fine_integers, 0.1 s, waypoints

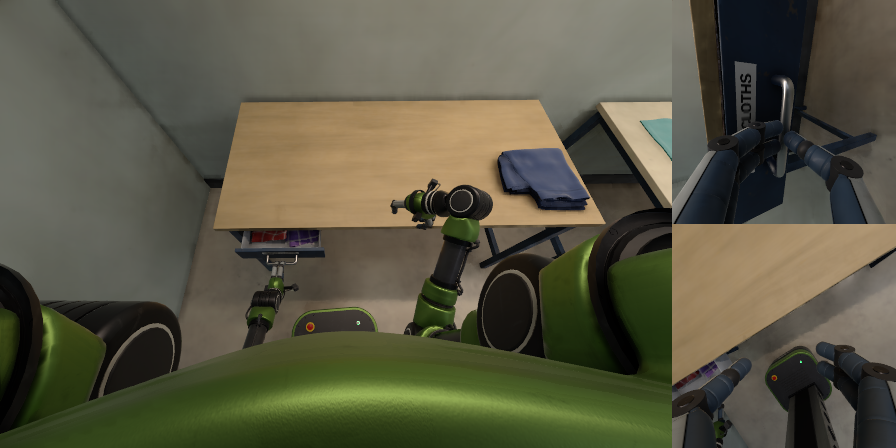R 414 -257 1032, 20 0 -98, -49 -87 -10, 70, tips 0 -44 145, 12 42 146, -12 43 147. L 370 200 737, 88 -6 -47, -47 3 -88, 1, tips 0 8 144, 12 -10 146, -12 -10 146. Base. Camera 91 -5 1706, 42 -3 -91, -8 -100 0
41358,-25698,103219,-29715,7931,-3004,6994,0,-4431,14528,1152,4243,14649,-1151,4304,14654,37001,19960,73672,-15149,16181,-9719,107,0,847,14441,1151,-967,14632,-1152,-972,14631,0,0,0

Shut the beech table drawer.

41353,-25694,103216,-29718,7932,-2984,7006,0,-4364,14552,1151,4274,14649,-1152,4324,14651,41363,19650,73549,-15156,16210,-9709,0,0,362,14250,1151,-584,14457,-1152,-607,14483,-45,-3,-1
